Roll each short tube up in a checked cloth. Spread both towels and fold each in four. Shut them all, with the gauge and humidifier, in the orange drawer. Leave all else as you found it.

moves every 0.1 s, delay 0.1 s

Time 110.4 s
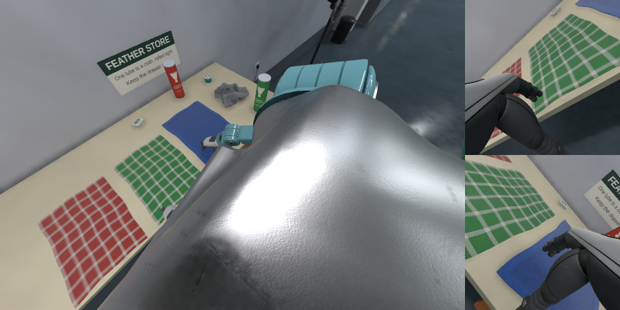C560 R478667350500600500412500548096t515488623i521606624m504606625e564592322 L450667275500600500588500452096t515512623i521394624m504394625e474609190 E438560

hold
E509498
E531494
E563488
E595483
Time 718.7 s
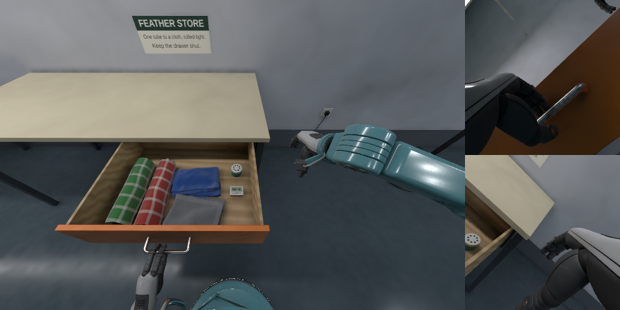C549 R552591328500599514500486599089t515495624i521599626m504598626e619564271 L447644274500541591499591459025t515473624i521433625m504432625e409594190 E500549

Lt500497500i500503500m500504500
Li500503500m500504500
Lt500497500i500503500m500505500
Lt500497500i500503500m500505500
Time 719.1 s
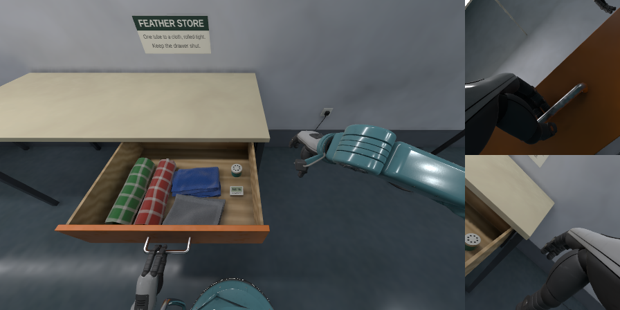C549 R552591328500599514500486599089t515495624i521599626m504598626e619564271 L447644274500541591499591459018t515470624i521436625m504437625e409594190 E500549

Li500503500m500505500
Lt500497500i500503500m500502500
Lt499497501i500504501m500499500
Lt499497500i500504500
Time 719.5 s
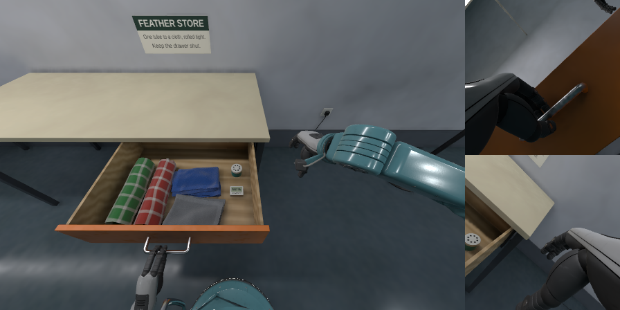C549 R552591328500599514500486599089t515495624i521599626m504598626e619564271 L447643274500541591499591459011t516466624i521440625m504440626e409594190 E500549

Lt500496500i500503500
Lt500495500i500500499
Lt500499500i500502500m500501500
Lt501490496i499510497m500505498
Lt502478490i499518493m500508496
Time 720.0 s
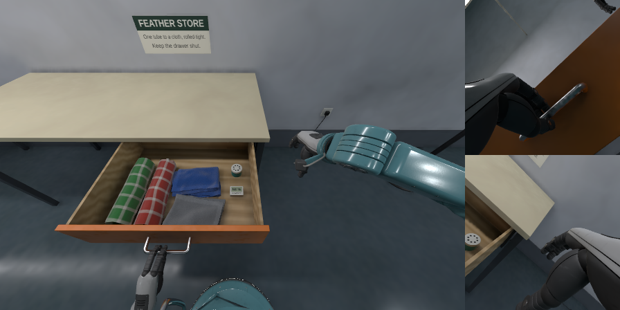C549 R552591328500599514500486599089t515495624i521599626m504598626e619564271 L447644274500541591499591459008t515463625i521440626m504439626e409594190 E500549

Lt504470485i499523489m501511495
Li499521490
hold
Li503520491
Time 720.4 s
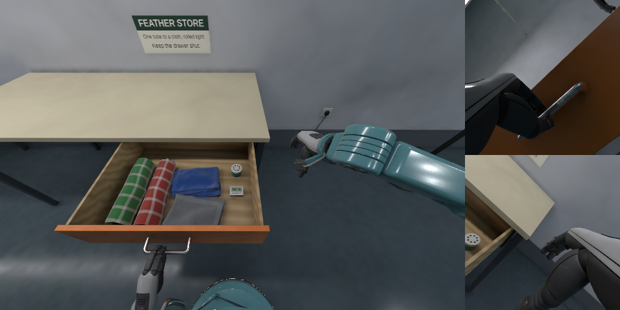C549 R552591328500599514500486599089t515495624i521599626m504598626e619564271 L447644274500541591499591459001t515460623i516444624m505443624e409594190 E500549

hold
hold
hold
L501498498
L501498499
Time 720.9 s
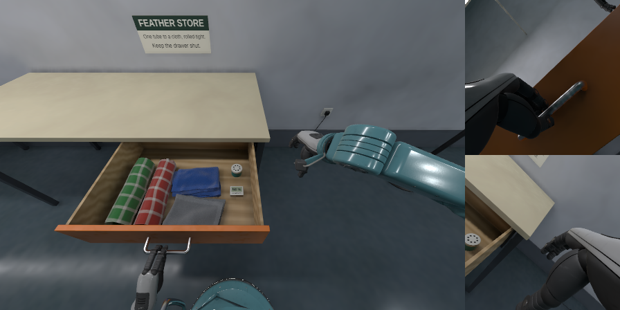C549 R552591328500599514500486599089t515495624i521599626m504598626e619564271 L446644274500541591499591459001t516459623i522444625m505443624e409594190 E500549

L502498501
L502498504
L501497507
L501496509
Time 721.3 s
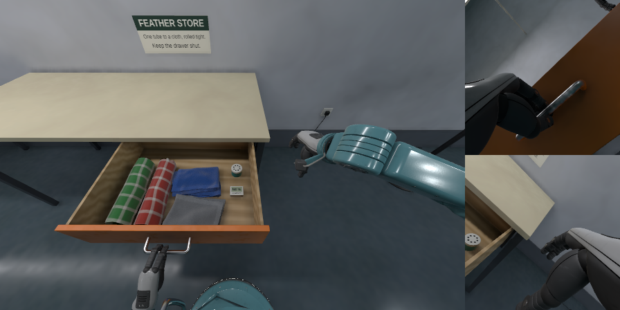C549 R552591328500599514500486599089t515495624i521599626m504598626e619564271 L447644276500541591499591459000t516458622i522448623m505448622e409595191 E500549

L500496512i498514493
L500496515i498513494
L500496516t505475488
L500500500500500500500i500514493
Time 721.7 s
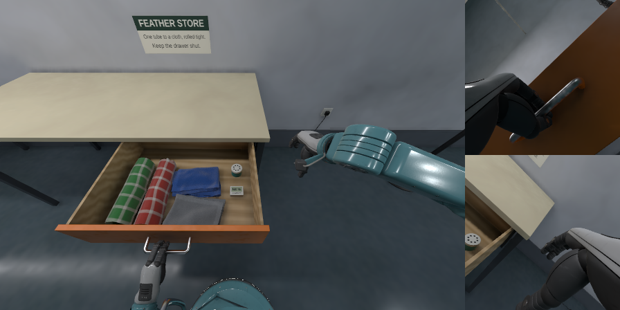C549 R552591328500599514500486599089t515495624i521599626m504598626e619564271 L447645280500541591499591459000t514457622i519450623m505449621e409596193 E500549

hold
Lt505475488m500503499
Li497513493
hold
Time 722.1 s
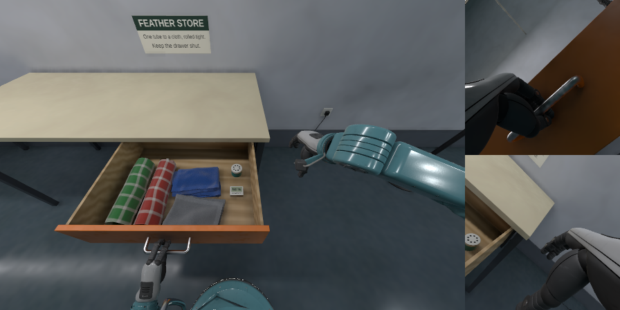C549 R552591328500599514500486599089t515495624i521599626m504598626e619564271 L447645280500541591499591459000t514455622i523451623m505449622e409596194 E500549

Lt504477488i497512494
Lt503484492i499508496m499500500
L500497500t502492496i500503499m499498501
L500497501t501500500i500498501m499495503
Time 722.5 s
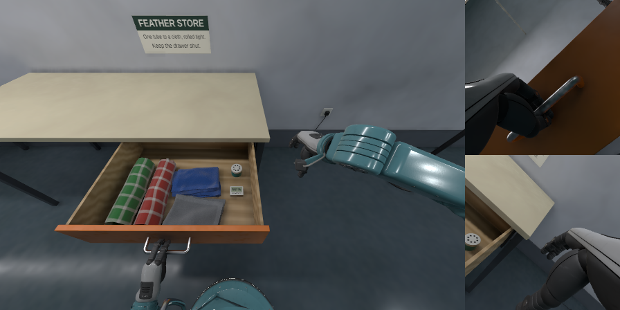C549 R552591328500599514500486599089t515495624i521599626m504598626e619564271 L447645280500541591499591459000t514456622i522451623m504448622e409596194 E500549

L500497503t501504501i500495502m500495503
L500498505
L500498506t501494498i500501499m500500499
L500499508t502481492i499509495m500504498
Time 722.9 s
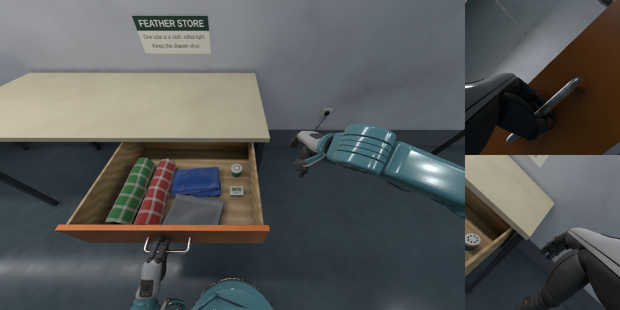C549 R552591328500599514500486599089t515495624i521599626m504598626e619564271 L447644281500541591499591459000t514461623i522448624m504445624e409596194 E500549

L500499511t504471486i498515492m500506497
L500499513
L500498516499499499500
L499498519
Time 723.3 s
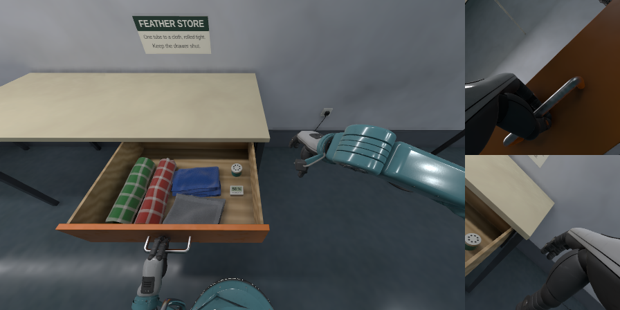C549 R552591328500599514500486599089t515495624i521599626m504598626e619564271 L447644283500541591499591459000t512459622i518452622m504451621e409597195 E500549

L499497521t507472488i502512495
L499497522
L499497522t507472487
L499497523i500512494
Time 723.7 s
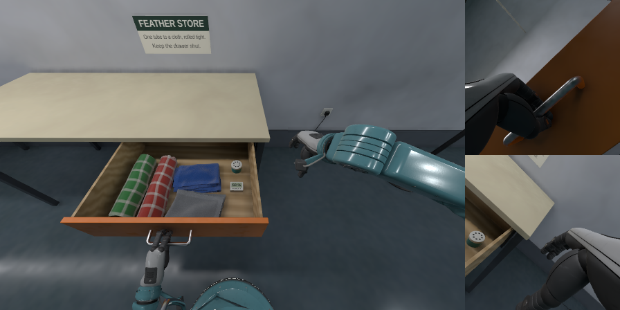C549 R552591328500599514500486599089t515495624i521599626m504598626e619564271 L447644289500541591500591459000t512458622i520453622m504451621e410598198 E500549

L499496523498500500500
L499496524
L499496524e503504507
L499496524
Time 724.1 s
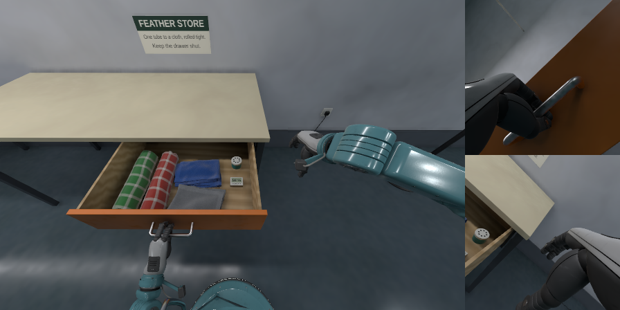C549 R552591328500599514500486599089t515495624i521599626m504598626e619564271 L447645295500541591500591459000t512458622i519453622m504451621e410600201 E500549

L499496523
L499496523498500500500
L499496523
L499496522
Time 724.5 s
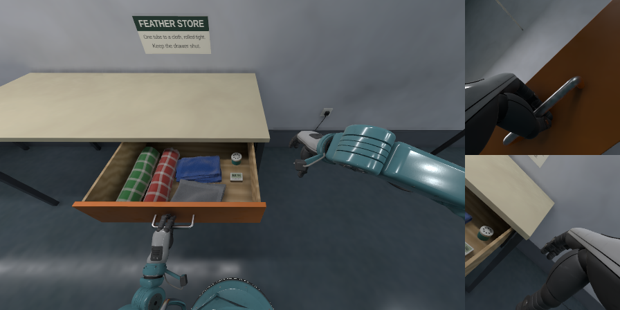C549 R552591328500599514500486599089t515495624i521599626m504598626e619564271 L447645302500542591500591458000t512458622i519453622m504451621e411602204 E500549

L499496522
L499496523
L499495524498500500500
L499495524
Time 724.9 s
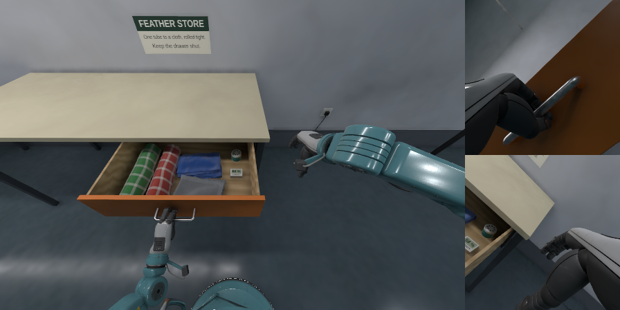C549 R552591328500599514500486599089t515495624i521599626m504598626e619564271 L447645308500542591500591458000t512458622i519453622m504451621e412604208 E500549

L499495523
L499495523498499500500
L499495524
L499495524498500500500
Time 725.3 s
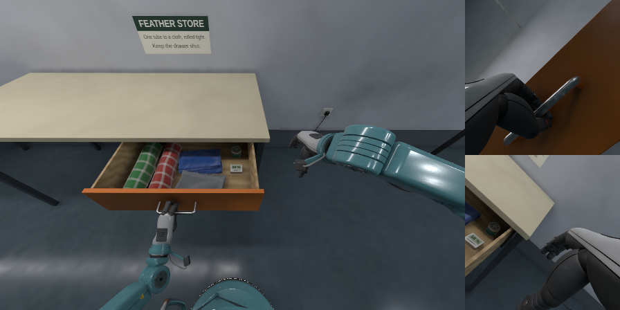C549 R552591328500599514500486599089t515495624i521599626m504598626e619564271 L447645314500542591500591458000t512459622i519453622m504451621e413605212 E500549

L499495524
L499495524
L499495524
L499495524e505504510
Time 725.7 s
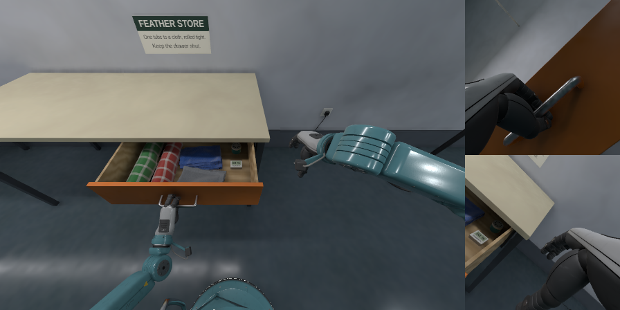C549 R552591328500599514500486599089t515495624i521599626m504598626e619564271 L447645321500543590499590457000t512459622i519453622m504451621e414607217 E500549

L499495524
L499494524497500500500
L499494525
L499494524
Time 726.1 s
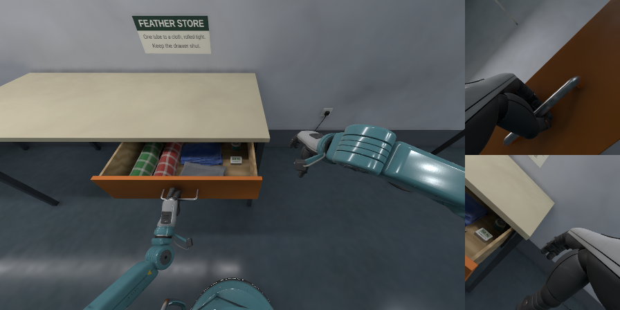C549 R552591328500599514500486599089t515495624i521599626m504598626e619564271 L447645328500544590499590456000t512459622i519453622m504451621e416608221 E500549

L499494524
L499494524
L499494524
L499494524
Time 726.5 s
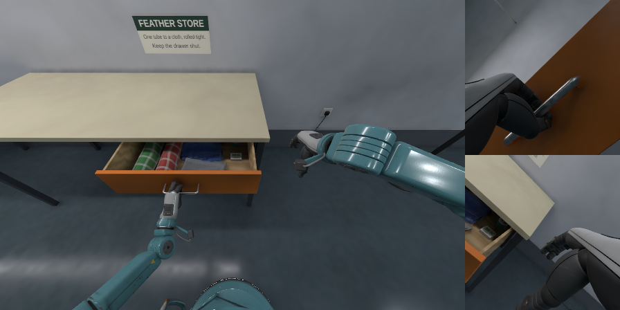C549 R552591328500599514500486599089t515495624i521599626m504598626e619564271 L447645334500544590499590456000t512459622i519453622m504451621e417609226 E500549

L499494524
L499494524497500499500
L499494524
L499494523
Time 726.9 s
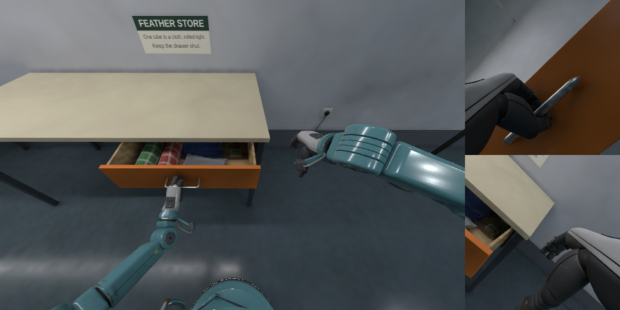C549 R552591328500599514500486599089t515495624i521599626m504598626e619564271 L447645341500544590499590456000t512459623i519453622m504451621e418609231 E500549

L499493523
L499493523
L499493524
L499493523
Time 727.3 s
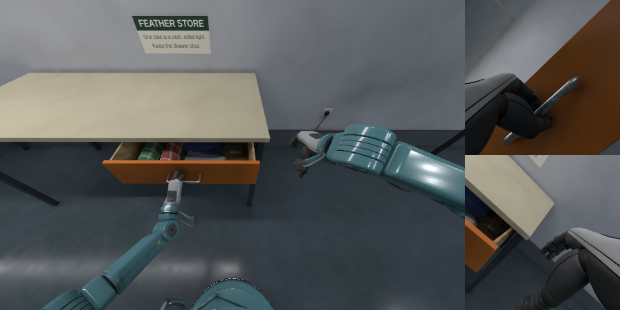C549 R552591328500599514500486599089t515495624i521599626m504598626e619564271 L447645347500545590499590455000t512459623i519453622m504451621e419609237 E500549

L499493523
L499493522497499500500
L499493522
L499493522
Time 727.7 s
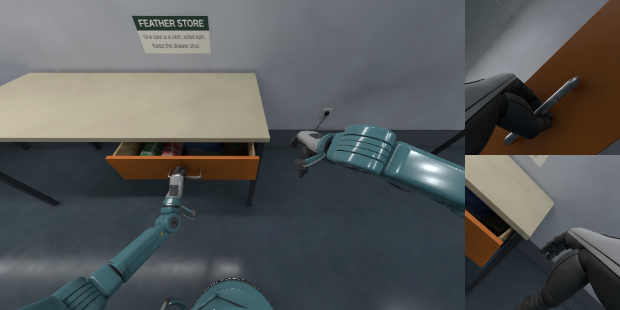C549 R552591328500599514500486599089t515495624i521599626m504598626e619564271 L447645353500545589499589455000t512459623i519453622m504451621e421609242 E500549

L499493522
L499493521
L499493521
L499493521e505498512
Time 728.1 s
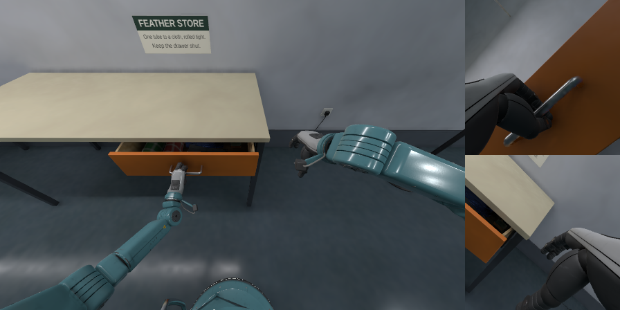C549 R552591328500599514500486599089t515495624i521599626m504598626e619564271 L447645358499545589499589455000t512459623i519453622m504452621e423608247 E500549

L499493520e505498512
L499493520e504497512
L499493520498500499500e503496514
L499493519e503495514
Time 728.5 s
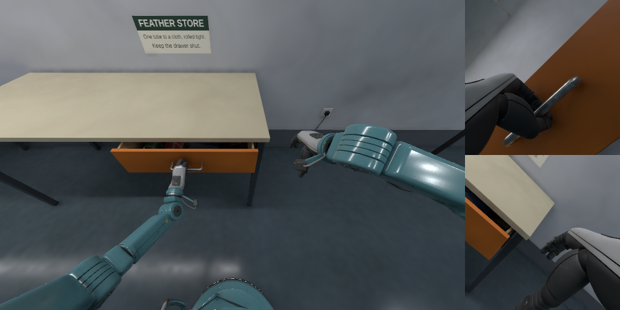C549 R552591328500599514500486599089t515495624i521599626m504598626e619563271 L447645363500546589499589454000t512459623i519453622m504452621e425607252 E500549

L499493519
L499493519
L499493519
L499493518
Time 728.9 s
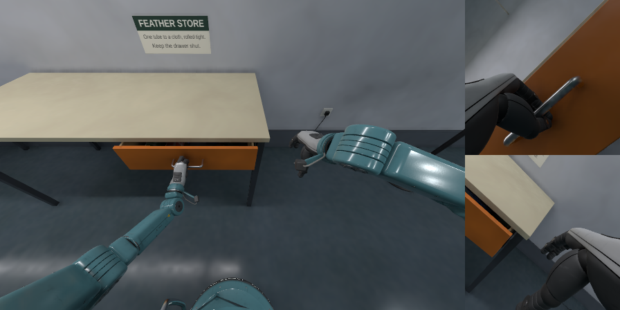C549 R552591328500599514500486599089t515495624i521599626m504598626e619564271 L447645368500546589499589454000t512459623i519453622m504452621e427606257 E500549

L500493516
L500493515
L499493513
L499493511
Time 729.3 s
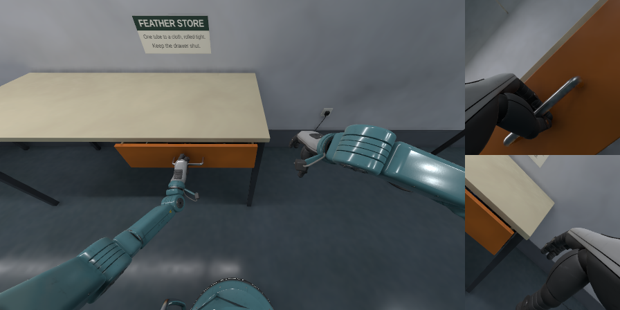C549 R552591328500599514500486599089t515495624i521599626m504598626e619564271 L447645371500546589500589454000t512459623i519453622m504452621e429605261 E500549

hold
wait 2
L500493511
L500493512
L499493513
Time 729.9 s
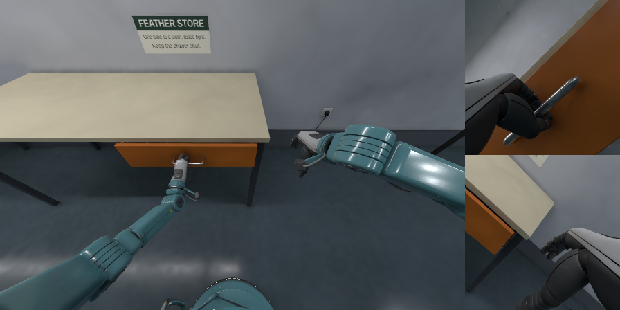C549 R552591328500599514500486599089t515495624i521599626m504598626e619564271 L447645371500546589500589454000t512459623i519453622m504452620e429604262 E500549

L499493513
L499493513
L500493514
L500493514
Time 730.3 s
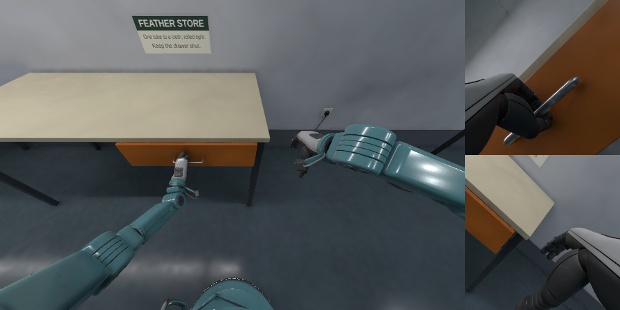C549 R552591328500599514500486599089t515495624i521599626m504598626e619564271 L447645373500546589500589454000t512459623i519453622m504452620e430603264 E500549

L500493514
L499493513
L499493513
L500493514
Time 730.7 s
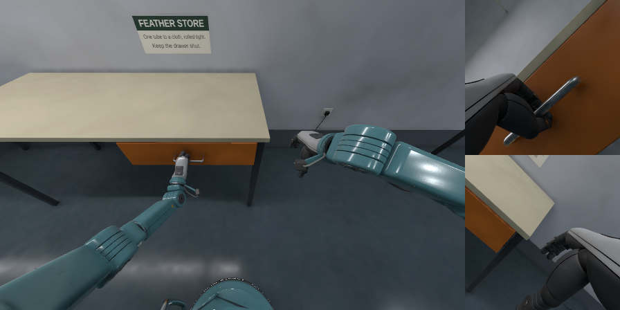C549 R552591328500599514500486599089t515495624i521599626m504598626e619564271 L447645375500546589500589454000t512459623i519453622m504452620e432602267 E500549

L500493514
L500493513
L499493512
L499493513
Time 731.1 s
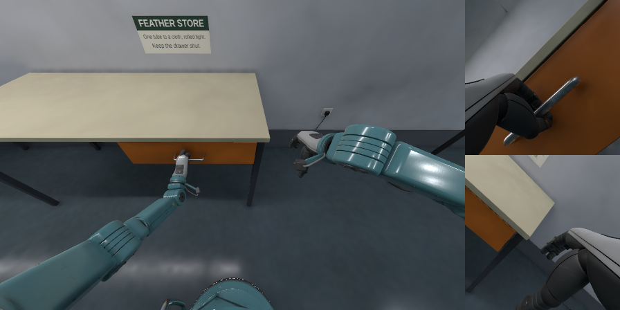C549 R552591328500599514500486599089t515495624i521599626m504598626e619564271 L447645377500546589500589454000t512459623i519453622m504452620e433601269 E500549

L499493513
L500493513
L500493512
L500493512
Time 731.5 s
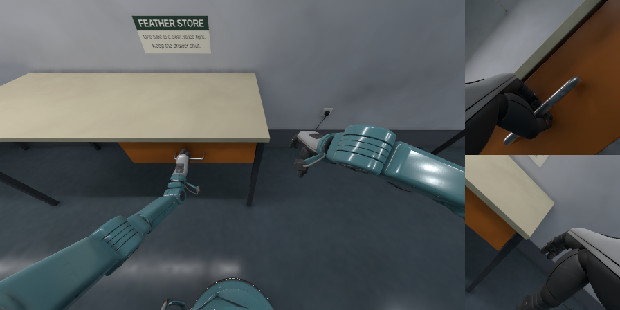C549 R552591328500599514500486599089t515495624i521599626m504598626e619564271 L447645379500546589500589454000t512459623i519453622m504452620e435599272 E500549

L499493512
L499493512
L499493512
L500493513
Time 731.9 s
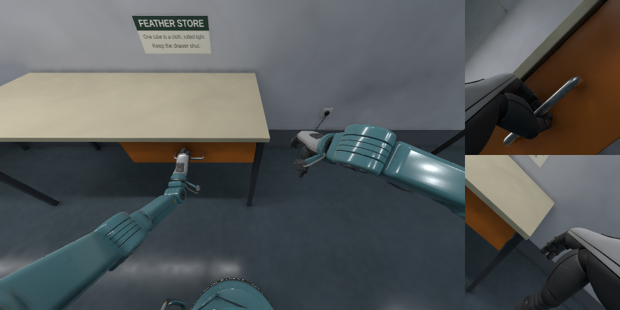C549 R552591328500599514500486599089t515495624i521599626m504598626e619564271 L447645380500546589500589454000t512459623i519453622m504452620e436598274 E500549

L500493514
L500501500500500500500
L500501500
hold
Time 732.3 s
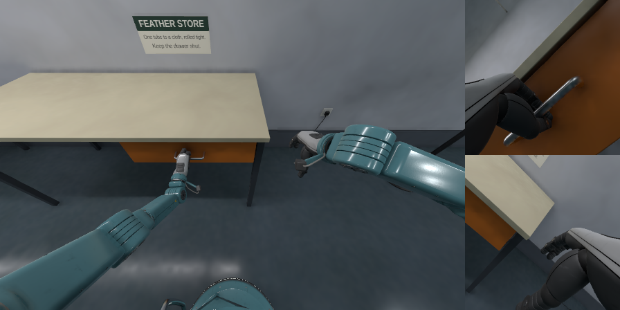C549 R552591328500599514500486599089t515495624i521599626m504598626e619564271 L447645379499544590500590456000t512458622i519453622m504451621e438598274 E500549

Lm501503499
hold
hold
L500499502t507474487
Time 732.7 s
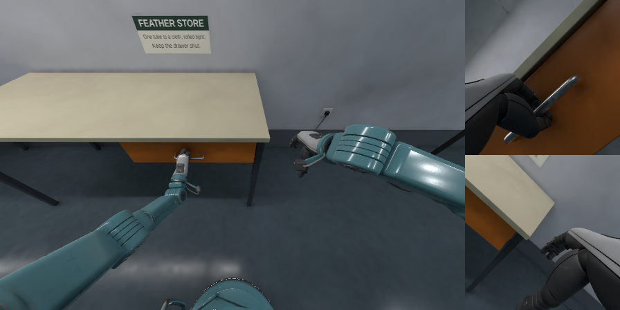C549 R552591328500599514500486599089t515495624i521599626m504598626e619564271 L447645379499545589500589455000t511458622i519452623m505450622e438598274 E500549

L500498501t506483493i501507496m500499500
L500498500t504499500i502495501m500493503
L500498499t503507502i502490503m499492504
L500498498t503512502i501487503m499487504
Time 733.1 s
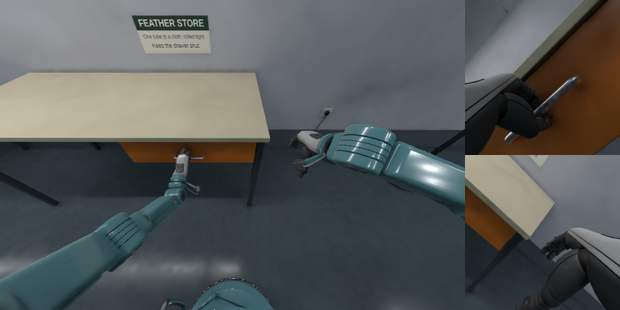C549 R552591328500599514500486599089t515495624i521599626m504598626e619564271 L447645379499545589500589455000t513459623i520449623m505449622e436598273 E500549

L500499498t502508501i501492502m499490503
L500500499t501510500i500487501m500485502
L500500499t500501500i500490501m500490502
L500499498t500505500i500485501m500484502
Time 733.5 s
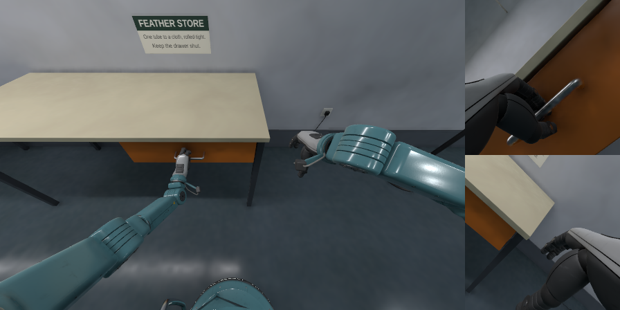C549 R552591328500599514500486599089t515495624i521599626m504598626e619564271 L447644378499545589500589455016t515471624i521441624m504439624e434600270 E500549

L499499499t500501500
L499499498t500506500i500484501m500483502
L499499498t500503500i500488501m500488502
L500498498t500507500i500485500m500485501
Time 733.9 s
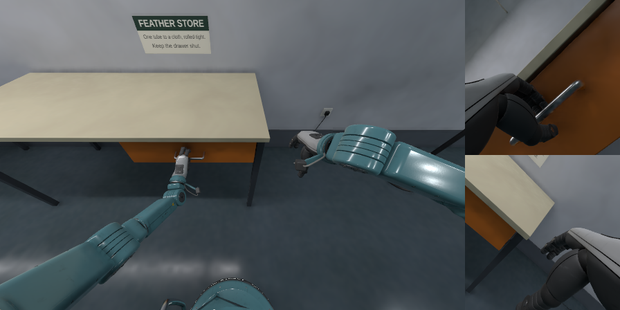C549 R552591328500599514500486599089t515495624i521599626m504598626e619564271 L447644376499545589500589455031t515474624i521429625m504428625e432601268 E500549

L500498497t500504500m500489501
L499498495t500506500i500487500m500488500
L499498493t500505500i500490500m500491500
L500497490t500506500i500493500m500493500
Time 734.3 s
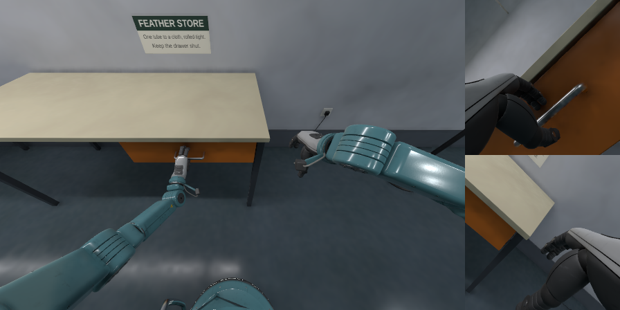C549 R552591328500599514500486599089t515495624i521599626m504598626e619564271 L447643374499545589500589455049t515480624i521416625m504415625e430603265 E500549

L500496486t500507500i500499500m500501500
L499494481t500505500i500505501m500506500
L500492477t500506500i500503501m500504500
L499491472
